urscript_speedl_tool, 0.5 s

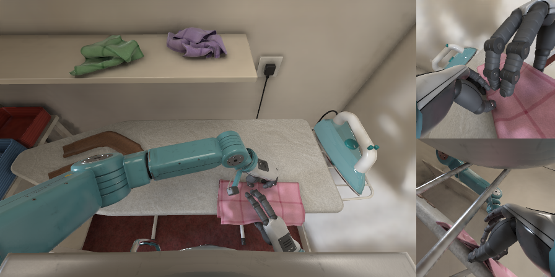R 127 543 146, -39 50 77, -23 -87 44, 83, tips 15 -3 125, 21 95 125, 4 95 125. L 161 567 225, 1 100 0, -100 1 -5, 26, tips 15 -27 124, 21 -69 125, 4 -67 125. Base. Head 0 54. Camera 1463, 0 81 58, 100 0 0

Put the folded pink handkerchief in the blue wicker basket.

speedl(in_tool([0.000, -0.011, -0.001, 0.00, 0.00, 0.00]), a=5) # right
rq_move(74) # right
set_thumb([0.001, 0.010, 0.000]) # right
set_index([0.000, -0.016, 0.000]) # right
set_middle([0.000, -0.015, 0.000]) # right
speedl(in_tool([0.000, 0.000, 0.000, 0.00, 0.00, 0.00]), a=5) # left
rq_move(185) # left
set_thumb([0.000, 0.000, 0.000]) # left
set_index([0.000, 0.000, 0.000]) # left
set_middle([0.000, 0.000, 0.000]) # left
set_base([0.000, 0.000, 0.000])
set_head([0.00, 0.00])
